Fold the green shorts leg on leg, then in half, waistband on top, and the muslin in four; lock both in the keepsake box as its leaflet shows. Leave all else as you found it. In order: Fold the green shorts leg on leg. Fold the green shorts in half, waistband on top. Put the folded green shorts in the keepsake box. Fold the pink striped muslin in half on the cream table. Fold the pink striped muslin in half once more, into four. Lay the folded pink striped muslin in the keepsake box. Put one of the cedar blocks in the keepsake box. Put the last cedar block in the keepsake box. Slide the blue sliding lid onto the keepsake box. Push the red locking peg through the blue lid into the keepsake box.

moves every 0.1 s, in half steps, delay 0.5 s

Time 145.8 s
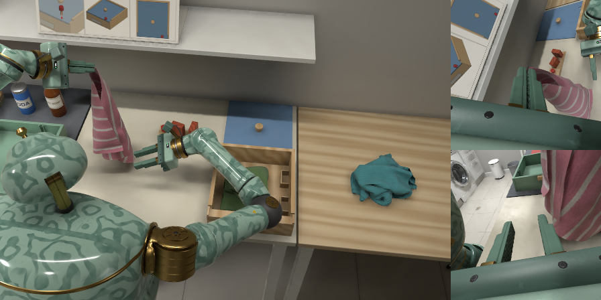C550 R430771467405530489489500599035e527762417 L410696486567550554504571430002e324720464

hold
hold
hold
hold
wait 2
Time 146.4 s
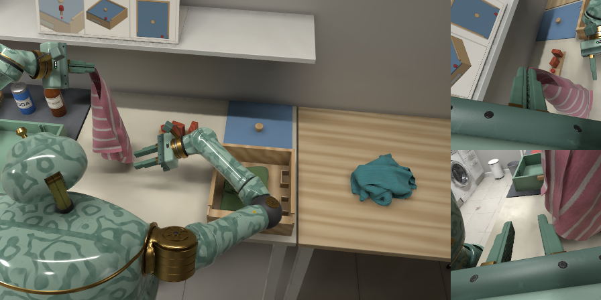C550 R430771467405530489489500599035e527762417 L410696486567550554504571430002e324720464

hold
R500494498 L499494496e497490496
R500480498e487508494 L499480494e480464483
R499462496502500500500e474508489 L497462492502500500500e472440469
R497450494e468496488 L497446492e473428467
R497444496e471482492 L497442494e482430470
R500450500e475476493 L500450500e489438475
R500460500e477476493 L500460502e491450481
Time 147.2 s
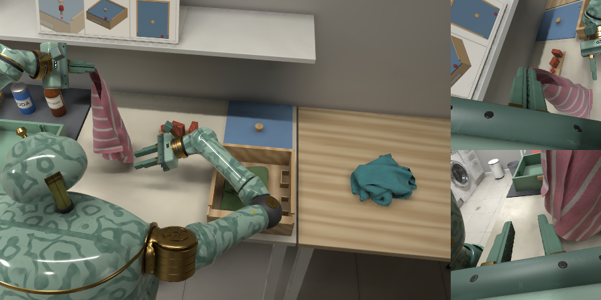C550 R430770467405530489489500599035e527762417 L410696486567550554504571430002e324720464

R500466502e477476491 L501466504e492456483
R500476500498500500500e475480491 L501476504e492464485
R500490500e481494494 Le493480491
L500500502
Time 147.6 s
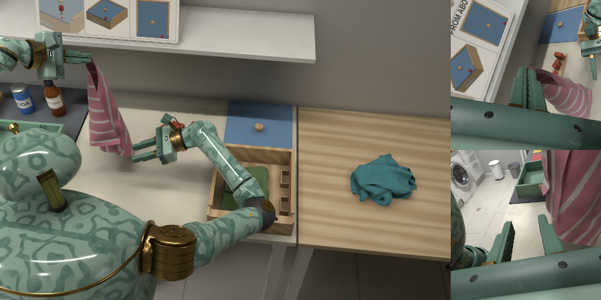C550 R430760467405531489488499599035e522761414 L410685485567550555504571430002e319706458

L500502502498500500500
R500498500
hold
hold
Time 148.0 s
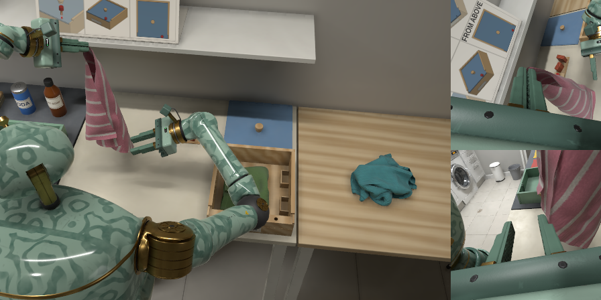C550 R430753467405530489488499599035e517756413 L410678486567550555504571430002e317696454

hold
hold
R488510498
R475522497
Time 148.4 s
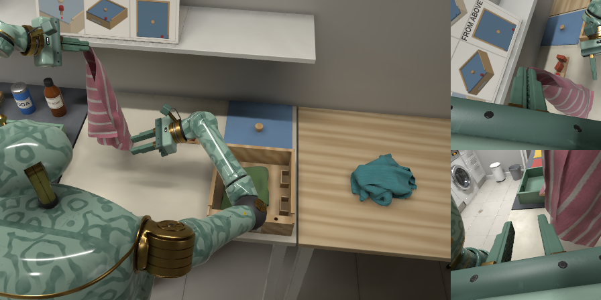C550 R430753467405530489489500599035e516757412 L410679487567550554504571429002e317695453

R467528498
R464524499500500498500
R457514498
R453506498
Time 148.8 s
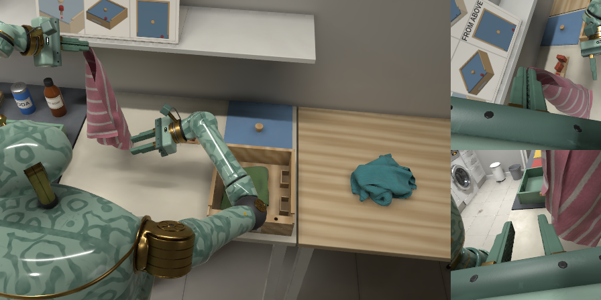C550 R430753467405530489489500599035e516757412 L410678486567550554504571429002e317695453

R451502496
R451500496
R455498496
R461498497
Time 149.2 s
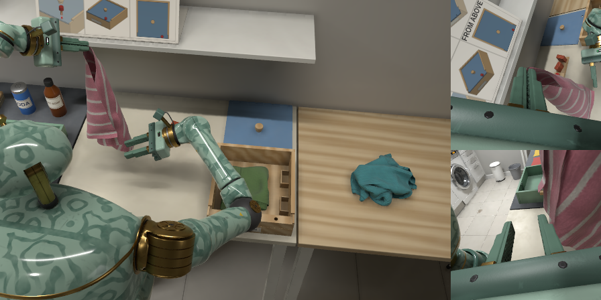C550 R424758467405531489488500599035e512760413 L410678486567550554504571429002e317695453

R477498497502500500500
R492498499
hold
hold
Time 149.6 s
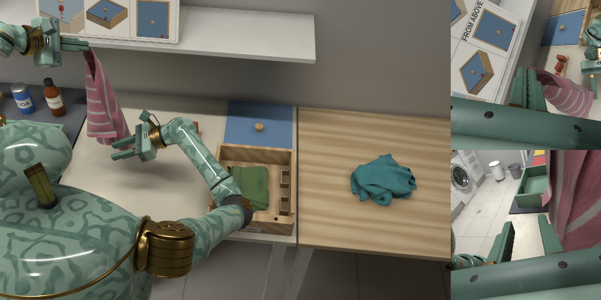C550 R414760466406531489488500599035e507762416 L410678486567550554504571429002e317695453

hold
hold
R501498506
R500498512
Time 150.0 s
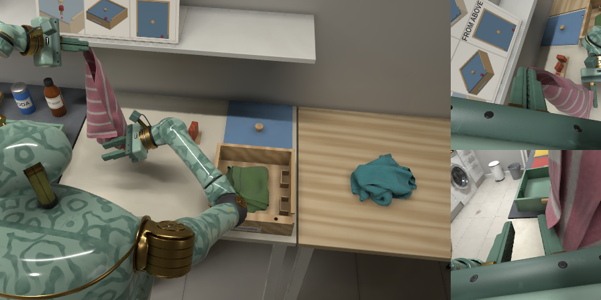C550 R409759466406531489488500599035e503762417 L410678486567550554504571429002e317695453

R498496518
R499496520
R499496522
R499496522
R499496524
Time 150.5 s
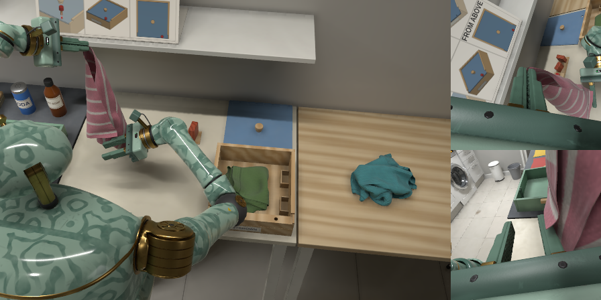C550 R409759467406531489488500599035e503762418 L410678486567550554504571429002e317695453

R499496526500500500500
R497496527
R497494527
R499496526
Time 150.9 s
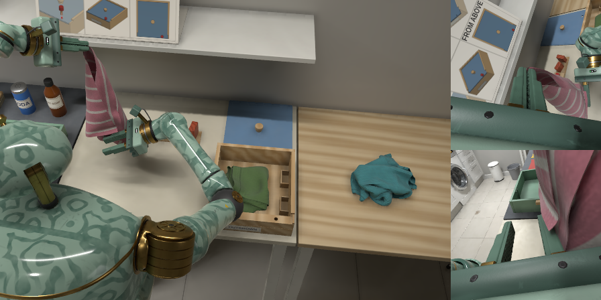C550 R408759472406531489488500599035e501760420 L410678486567550554504571429002e317695453

R499496526
R499496524
R499496524
R497496523
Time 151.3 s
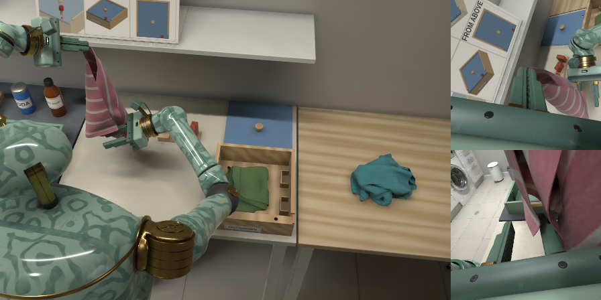C550 R408758477406531488488500599035e498758424 L410678486567550554504571429002e317695453

R499496520
R498496518
R500496516
R499498508
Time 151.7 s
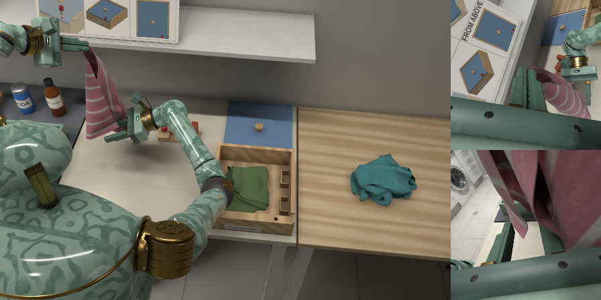C550 R408758483406531488488500599035e494756427 L410678486567550554504571429002e317695453

hold
hold
hold
hold
